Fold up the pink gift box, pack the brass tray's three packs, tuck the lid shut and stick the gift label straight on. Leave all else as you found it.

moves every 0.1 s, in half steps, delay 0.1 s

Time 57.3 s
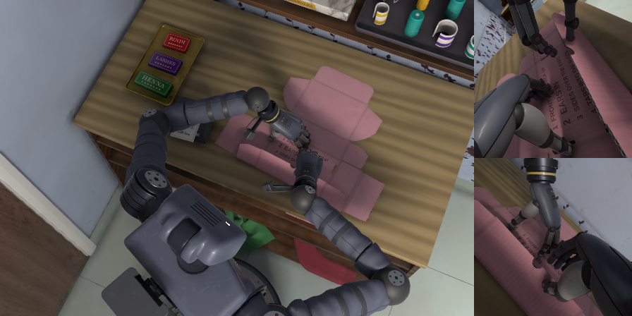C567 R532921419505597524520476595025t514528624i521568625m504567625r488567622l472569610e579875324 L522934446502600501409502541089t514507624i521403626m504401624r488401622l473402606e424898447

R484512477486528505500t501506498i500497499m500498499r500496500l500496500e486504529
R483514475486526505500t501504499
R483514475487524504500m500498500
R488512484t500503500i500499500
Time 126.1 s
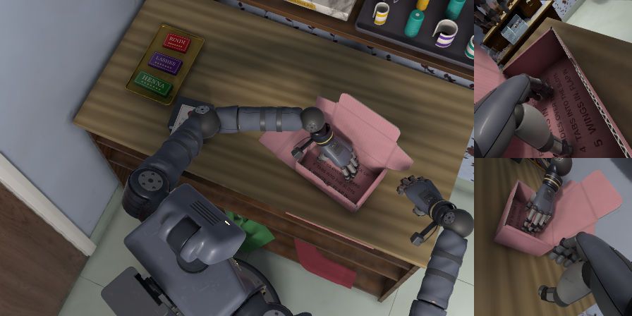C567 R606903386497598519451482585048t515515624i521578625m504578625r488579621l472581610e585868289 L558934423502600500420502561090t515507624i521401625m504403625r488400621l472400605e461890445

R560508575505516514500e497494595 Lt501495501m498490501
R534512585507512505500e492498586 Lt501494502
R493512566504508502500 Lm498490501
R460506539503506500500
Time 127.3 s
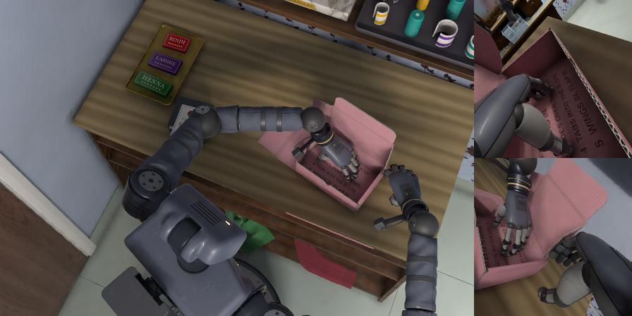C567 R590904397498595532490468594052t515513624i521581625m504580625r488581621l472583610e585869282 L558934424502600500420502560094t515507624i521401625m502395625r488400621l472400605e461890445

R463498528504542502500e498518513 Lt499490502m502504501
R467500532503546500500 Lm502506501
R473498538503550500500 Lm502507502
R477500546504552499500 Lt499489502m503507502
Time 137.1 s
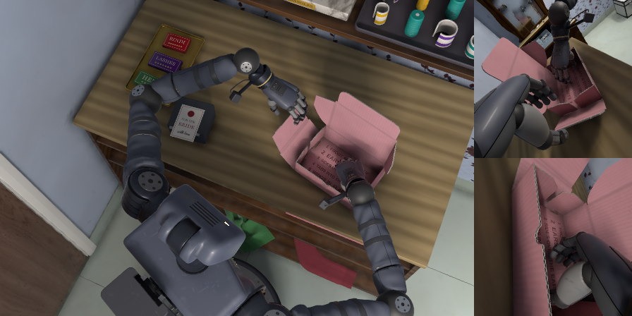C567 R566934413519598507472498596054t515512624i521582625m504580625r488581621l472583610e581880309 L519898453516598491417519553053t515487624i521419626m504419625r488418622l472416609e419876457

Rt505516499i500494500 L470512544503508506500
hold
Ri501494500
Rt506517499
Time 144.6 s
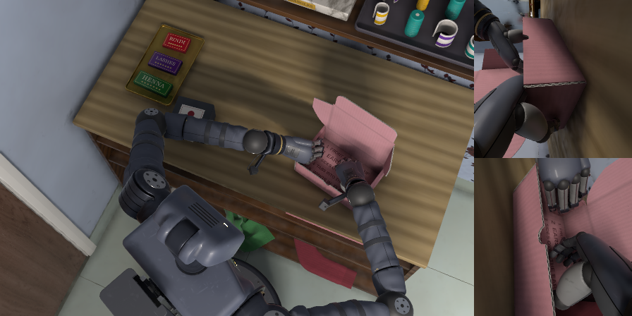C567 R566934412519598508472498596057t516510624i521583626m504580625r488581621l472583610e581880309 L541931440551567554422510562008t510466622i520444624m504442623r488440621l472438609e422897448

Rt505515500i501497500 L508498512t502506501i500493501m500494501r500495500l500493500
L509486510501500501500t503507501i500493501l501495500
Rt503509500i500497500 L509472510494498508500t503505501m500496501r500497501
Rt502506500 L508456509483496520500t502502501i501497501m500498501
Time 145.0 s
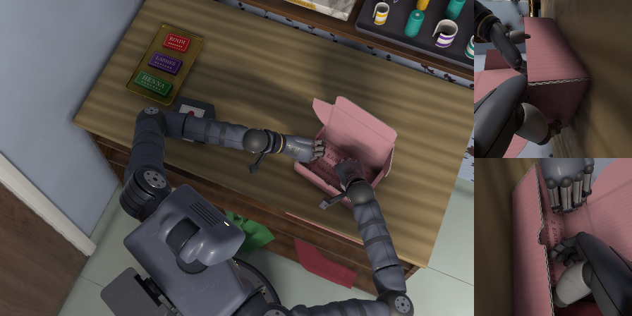C567 R566934413519598507472498596047t518519624i522582625m504580625r488581621l472583610e581880309 L542928441552566555422509562021t513471623i520436625m504435624r488434621l472431609e422896448

Rt501503501i500497501 L508446506475496529500t501504501i501495501m500495501r500496501l500496500
Rt501501501i500497501 L503448500470494527500
Rt501498502 L493458501469492523500t501505500i500495500m500495500r500495500l500495500
Rt500495502 L476464522467490517500t501504500i500496500m500496500r500496500
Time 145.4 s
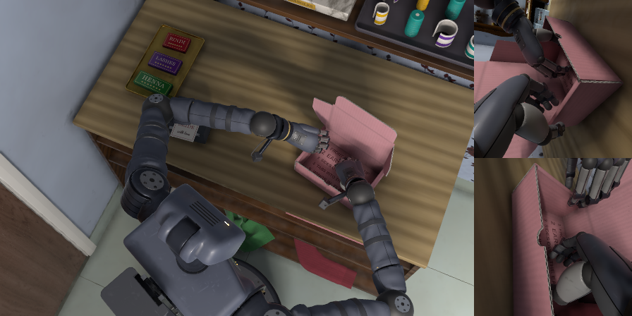C567 R566934413518598508472497596041t518524623i521581626m504580625r488581621l472583610e581880310 L541918441537581544419506558030t514476624i521431626m504430625r488430622l472428609e429886454

Rt500493502 L461466543464490514500t500504500i500496500r500496500l500497500
Rt500491502i501497500 L447470564461488514500t500504500i500496500m500496500r500496500l500496500
Rt500489502i501498500 L440472576460486512500t500504500i500496500m500496500r500496500l500496500
Rt500488501 L438472581457486509500t500505500i500495500m500495500r500495500l500495500
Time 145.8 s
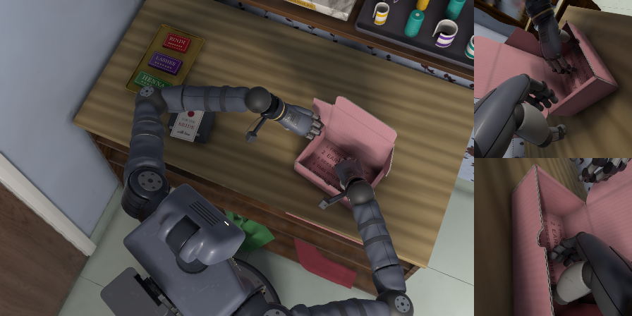C567 R566934413518598508472497596042t516523624i521580626m504580625r488581621l472583610e581880310 L531909447525594523414511550039t515480624i521426626m504426625r488425622l472423609e423878456

Rt501487501 L451474583459484508500
Rt502487501 L490484584466482504500t500504500i500497500m500497500r500497500l500497500
Rt502487501i501500500 L533496581476482497500
Rt502486501i501501500 L568506560486484494500
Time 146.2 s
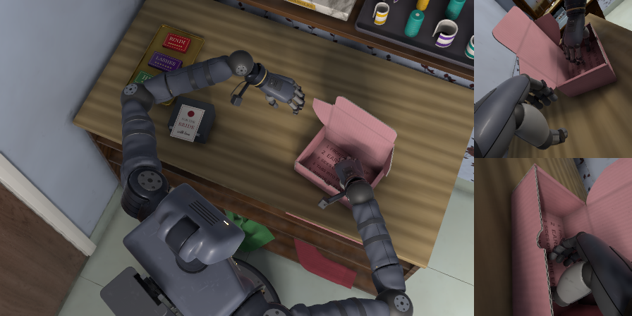C567 R565934414519598508472497596045t515520624i521578625m504580625r488581621l472583610e581880310 L521903464520598498408519534049t515485624i521421626m504421625r488420622l472419609e416875456

Rt502485501i501502500 L579510531493488493500
Rt502484501 L566508489499492496500
Rt502483501i501503501 L540506458500496497500
Rt502482501 L506506444500496497500e470498500
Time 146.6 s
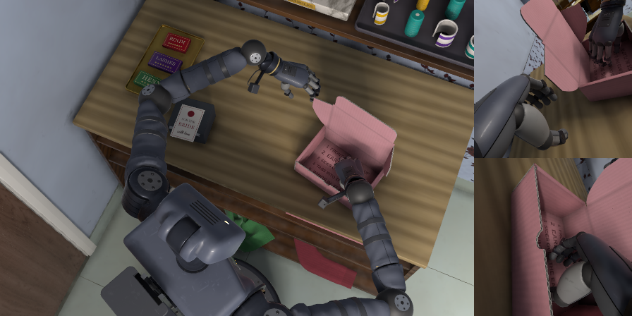C567 R565934414519598508472498596045t515519623i521578625m504580625r488581621l472583610e581880310 L534904470525597493407526524051t515487624i521420626m504420625r487420622l472418609e428878457

Rt503481501i501504501 L480510442500492497500
Rt503481501i501505501 L476512441500486494500
Rt503480501 L489512434499478493500i500499499
Rt503479500i501507500 L510506431499468496500
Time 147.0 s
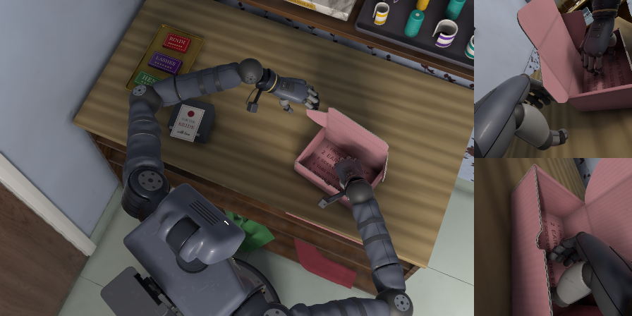C567 R565934414519598508472497596045t515518624i521577625m504580625r488581621l472583610e581880310 L531904457529596495406529518051t515487624i521420626m504420625r487420622l472418609e419878456

Rt503479500 L529500433499458496500
Rt503478500i501508501 L538496444500452494500
Ri501508501 L543496455500448494500i501497501
Rt503477500i501509501 L547496465502446496500
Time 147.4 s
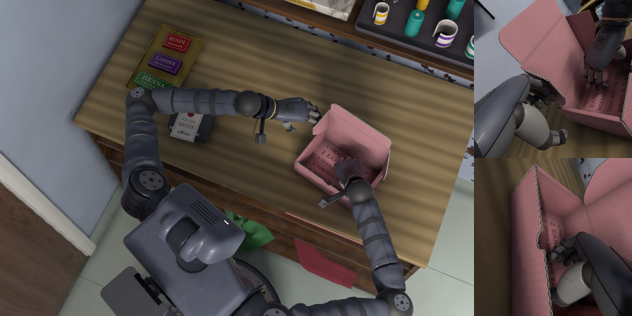C567 R565934414519598508472498596046t515518623i521577625m504580625r488581621l472583610e581880310 L534904444533594504406533490051t515487624i520421625m504420625r487420622l472418609e419881455

Rt504478500 L550500471502446496500
Ri501509501 L555502477502446496500i501498500
Rt505484500i501510501 L553504484501452499500
Rt505487499 L537504493503472500500i501498500
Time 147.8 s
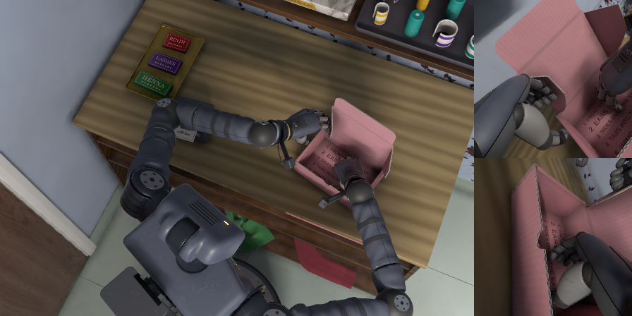C567 R565934414519598508472498596056t514509624i521578625m504580625r488581621l472583610e581880310 L543903438533593517419537454052t515487624i521420626m504420625r487420622l472418609e437892451

Rt505491499 L513504502501494501500
Rt504495499 L482504513498520507500i501498500
Rt504499500 L462504518495542513500
Rt503503501i502508500 L454504520494550514500
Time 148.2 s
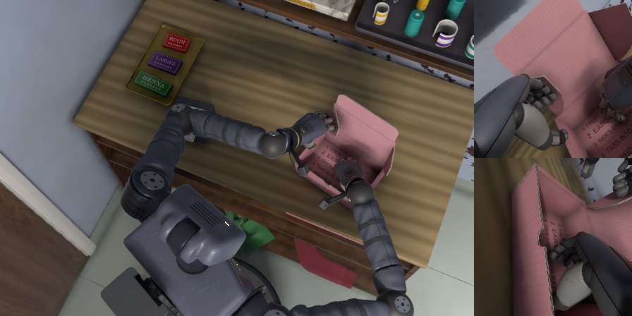C567 R566934413518598509472497596064t516501623i521580626m504580625r488581621l472583610e581880309 L545903437530593520422536450052t515487624i521419626m504420625r488420622l472418609e442893449

Rt503506501 L452498525494552514500t500501500i500498500m500498500r500498500l500498500
Rt503508501 L449482539494548514500
Rt502510500 L452470549497540511500
Rt502512500 L473478536497524506500i500501500
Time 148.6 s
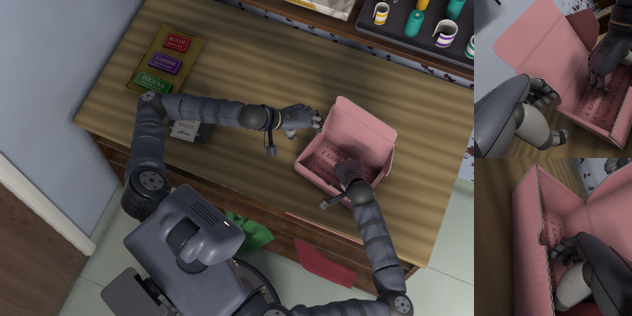C567 R566934413518598508472498596064t516503624i521582625m504580625r488581621l472583610e581880309 L532901441525597506405526481054t515487624i522417626m504419625r487418622l472416609e423882455

Rt502514500i501505501
Rt502515500 Li499501500
Rt502516500i501503501
Rt501518500i501502501
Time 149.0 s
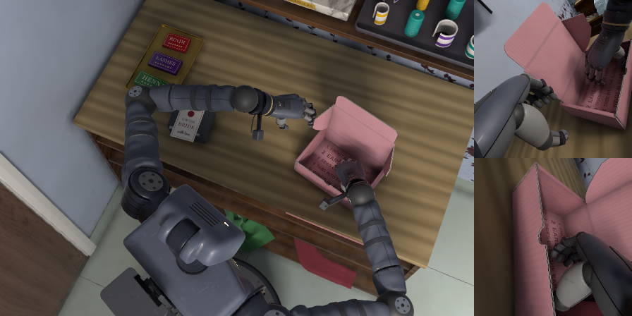C567 R566934412518598508472498596063t516504624i521584625m504580625r488581621l472583610e581880309 L528897444524597502403524491055t515488624i521418626m504418625r487418622l472416609e418877456

Rt501520500
Rt501521500i501501501 L505508509
Rt501523499
Rt501524499i501499500
Rt502524498
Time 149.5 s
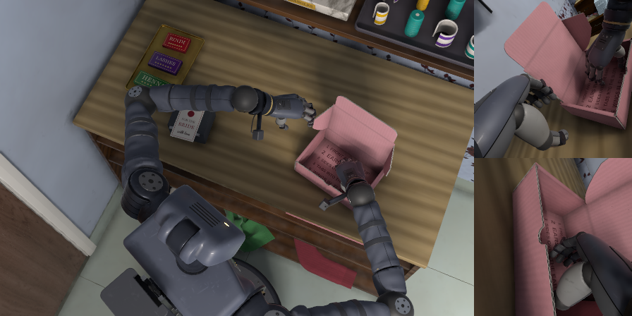C567 R566934412518598508472498596061t515507624i521584626m504580625r488581621l472583610e581880309 L528898444524597502403524491055t515488624i521418625m504418625r487418622l472416609e417877456

Ri501499500
Ri501498500 Lt500501500r500499500l500499500
L499488525500508503500t500502500i500499500m500499500r500498500
Rt505512499i501498501 L487460555498522504500t500501500r500499500
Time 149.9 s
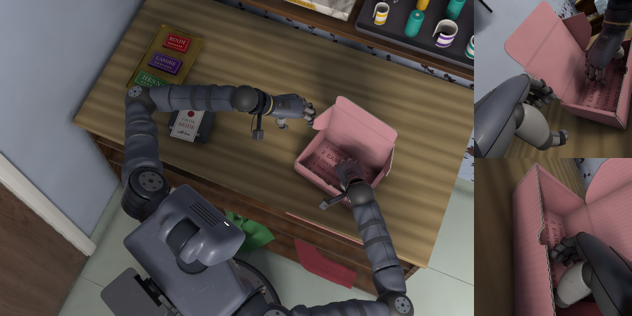C567 R566934413519598508472497596049t513518624i521583625m504580625r488581621l472583610e581880309 L528898445524597502403524491055t515488624i521418625m504418625r487418622l472415609e417877456

Rt505509500i501497501 L497440571499528501500t500502500i500498500m500498500r500498500l500498500
Rt505505501 L525434572499526499500t500501500i500499500m500499500r500499500l500499500
Rt505501501 L552438566499522496500t500503500i500498500m500497500r500498500l500498500
Rt505497501i501498501 L564442561499520496500
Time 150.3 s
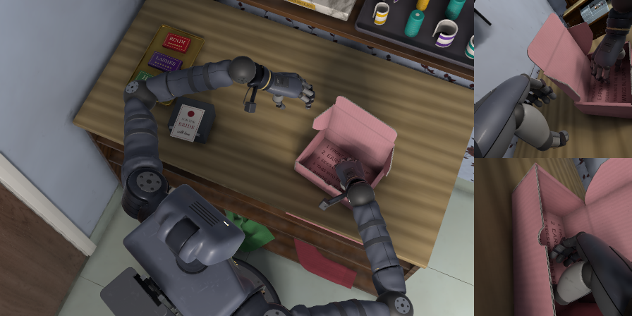C567 R566934413519598509472496596040t514526623i521581625m504580625r488581621l472583610e581881309 L527885457523597498403523508058t515490624i521417625m504417625r487416622l472413609e420872458

Rt505494502 L576452542500518497500
Rt505492502 L590464516500516497500i500499500e602470499
Rt505490502i500499500 L594482482500510500500
Rt505488502 L587496450
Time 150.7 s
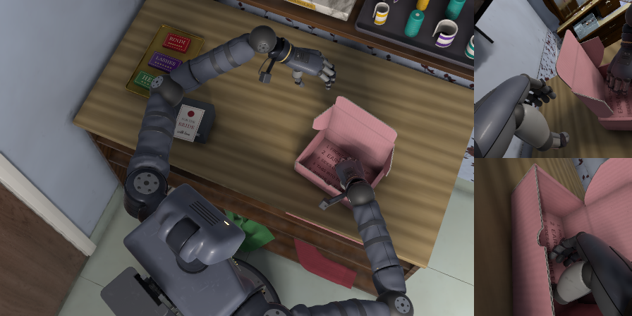C567 R566934413518598509471496596040t515525623i521579626m504580625r488581621l472583610e581881309 L543874464526596494406526521062t515492624i521415625m504414625r487415622l472412609e440867459

Rt505486501 L558504433
Rt505484501i500501500 L524504432
Rt506482502 L496506436
Rt506481502i500502501 L480508440499498499500
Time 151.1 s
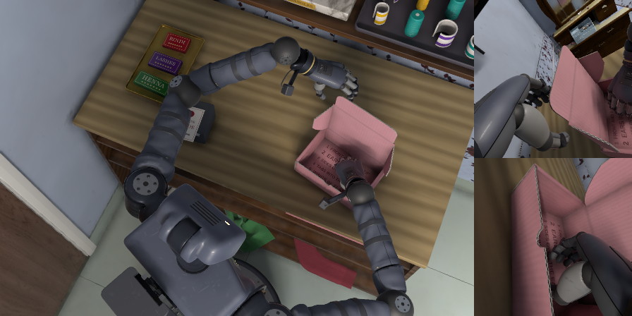C567 R566934414518598509471496596041t515524623i521578625m504580625r488581621l472583610e581881310 L554872451525597494406526523062t515492624i521415625m504414625r487415622l472412609e450866457

Rt506480502i500503501 L470512443499498499500
Rt507478501 L466518447499498499500
Rt507477501i500505501 L466524450499496499500i501500500
Rt507475501 L467530452497494497500e455512503
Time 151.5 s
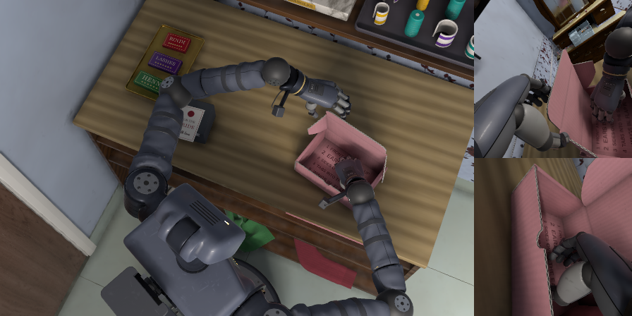C567 R565934414518598509471496596041t514523623i521577625m504580625r488581621l472583610e581881310 L547874438527596494406528521062t515492624i520415625m504414625r487415622l472412609e442869458

Rt507476501i501506501 L471538453499488496500
Rt507477501i501506501 L475548455497482494500
Rt507478500i501507501 L489560458497474494500
L506566465499466493500i503503500
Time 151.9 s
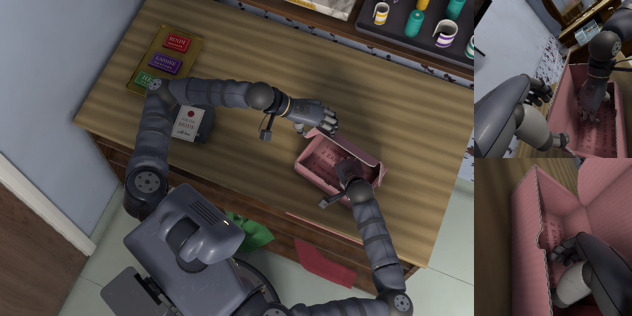C567 R565934414519598508471498596050t516514624i521577626m504580625r488581621l472583610e581880310 L540880428533595497406533511063t515492624i519412625m504414625r487415622l472412609e432873458

Rt506483499i501508500 L525560483500458494500
Rt505487499i501509500 L544550503500452494500i502503500
Rt504490499 L557548524500448494500i499500500
Rt503494500 L562552535502448496500m500499501
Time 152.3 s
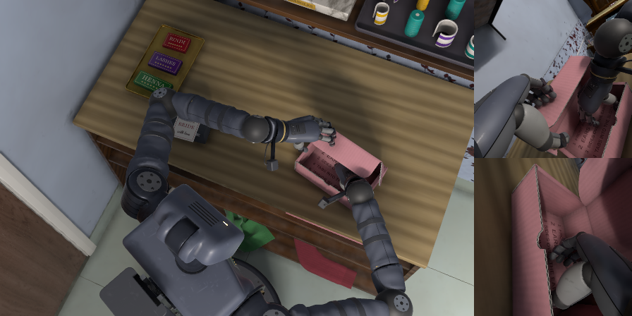C567 R566934413519598508472498596060t517505624i520579625m504580625r488581621l472583610e581880310 L542888424540591508410541483061t515492624i522415625m504416624r487415621l472412609e436882455

Rt503498500 L562558541502450493500r500501501
Rt502502501 L560552542506452486500
Rt501506501 L544536530508464488500
Rt501508501i502506501 L523522517r499502501
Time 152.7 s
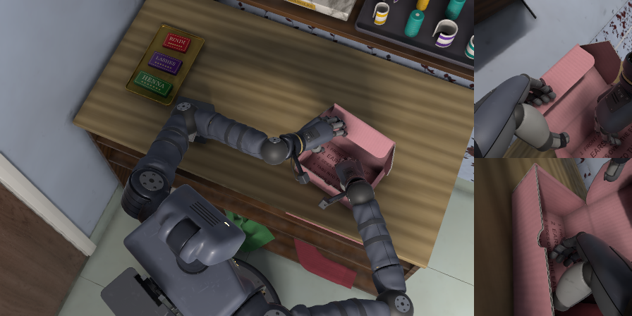C567 R566934413519598507472498596064t518501624i521581625m504580625r488581621l472583610e581880310 L553896430543586527427551454062t515492624i521415625m504414625r488413621l472412609e449893447

Rt500510501
Rt500512501 L508512512
Rt499514500 L491498502494508508500
Rt499515500i502504500 L468476489489522518500e473462530
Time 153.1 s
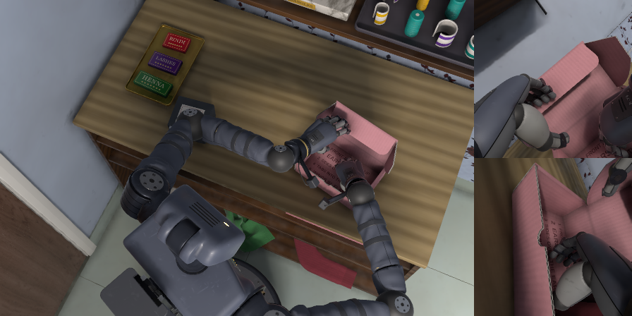C567 R566934413519598507472498596063t518503624i521582625m504580625r488581621l472583610e581880309 L555897431544584532432554451062t515492624i521415625m504414625r488415622l472412609e452895445

Rt498517500 L451458482488534522500
Rt498518499i502502500 L445450485489540524500
Rt497520499 L442452493491536519500r500499499
Rt497522499i502501501 L437456506494524514500
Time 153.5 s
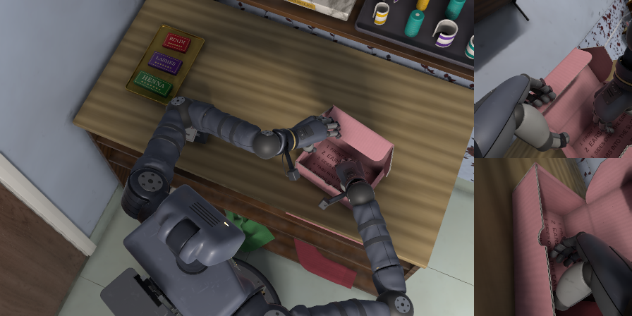C567 R566934412519598507473499596063t518504624i521583625m504580625r488581621l472583610e581880309 L545888426538591516416541464062t515492624i521415625m504414625r487415622l472412609e444886452

Rt497523499i502500501 L435468524497514511500
Rt497523498i502499501 L437486544497508511500
Rt499521498i502499501 L446506563495508513500
Rt502517498 L457522574494508517500
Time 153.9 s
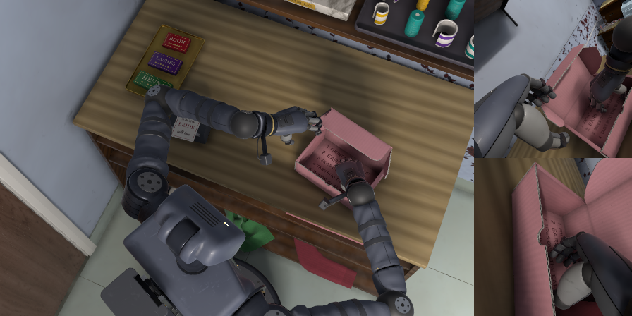C567 R566934413518598508472498596053t512513624i521583625m504580625r488581621l472583610e581880309 L529881429532594509409533475062t515492624i521415625m504414625r487414621l472412609e429878457

Rt503509499i501500501 L464530579495508518500
Rt504503500 L465532580495508518500
Rt504500501 L476526560497506514500
Rt505497502 L493514531
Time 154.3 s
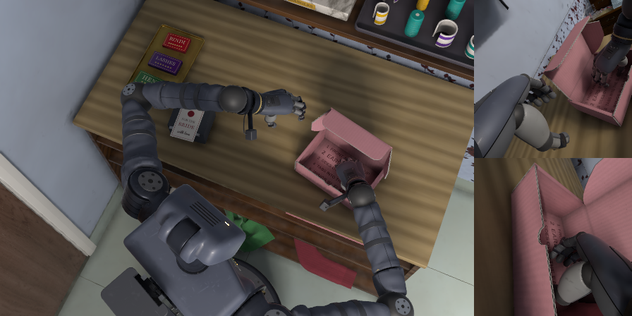C567 R566934413518598510472495596040t512526622i521581625m504580625r488581621l472583610e581881308 L519886444520598504404521480062t515492624i521415625m504414625r487414621l472412609e414873456

Rt506495502
Rt507493502 L507504505499500501500
Rt507491502i501501501
Rt508489502
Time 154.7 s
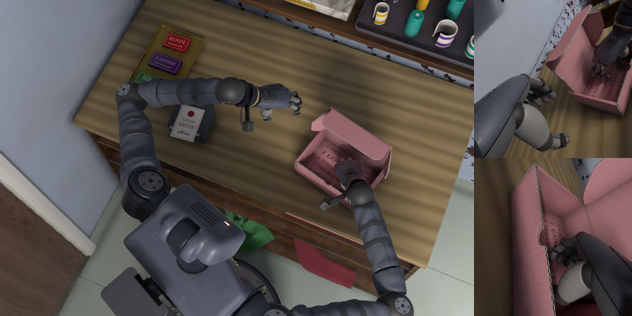C567 R566934413518598510471496596040t512525623i522580625m504580625r488581621l472583610e581881309 L517887447518598503404518481062t515492624i521415625m504414625r487414621l472412609e412873456

Rt509488502
Rt509486502i500503501
Rt510485502
Rt510483501i500504501
Rt511481501i500505501
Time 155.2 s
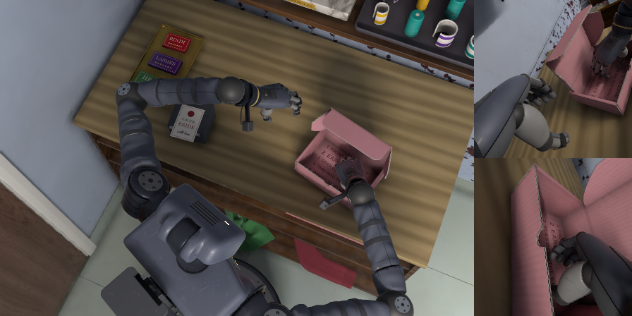C567 R566934414518598510471496596041t512523623i522578625m504580625r488581621l472583610e581881309 L517887447518598503404518481062t515492624i521415625m504414625r487414621l472412609e412873456

Rt512480501i500506501
Rt511481501 E501500
Rt511481501i500507501 E516498
Rt510482501 E544495
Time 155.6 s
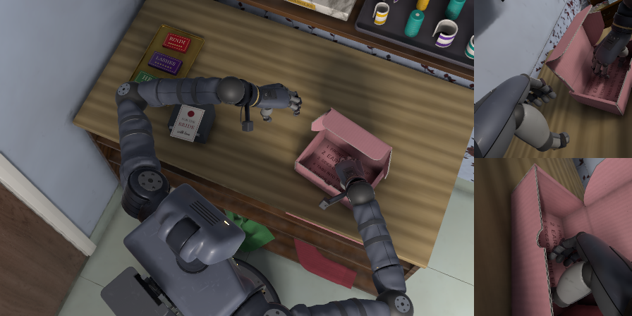C567 R566934414519598509471497596047t515518624i521578626m504580625r488581621l472583610e581880309 L517887447518598503404518481062t515492624i521415625m504414625r487414621l472412609e412873456

Rt510482500i500507500 E575492
Ri500508500 E593490
Rt508486500 E590490
Rt507489500i500508500 E565493
